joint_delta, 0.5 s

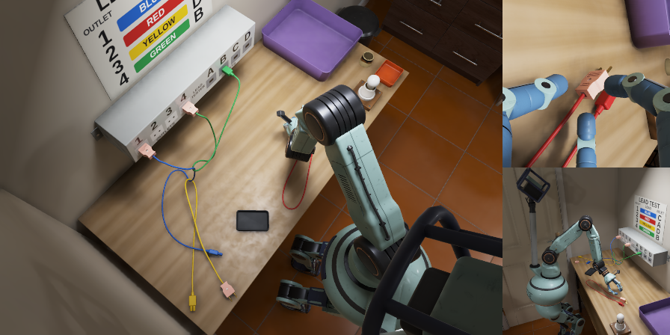R joints 40 37 128 45 -45 59, 270 -444 839, 10 -80 -59, -82 -40 40, 37, tips 0 -27 147, 22 13 146, -23 13 146. Torso joints 242. Base. Camera 267 280 1978, 9 -38 -92, -94 -33 4

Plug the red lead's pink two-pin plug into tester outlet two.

R574490472450585488500t500500500i500500500m499501500 B500500500
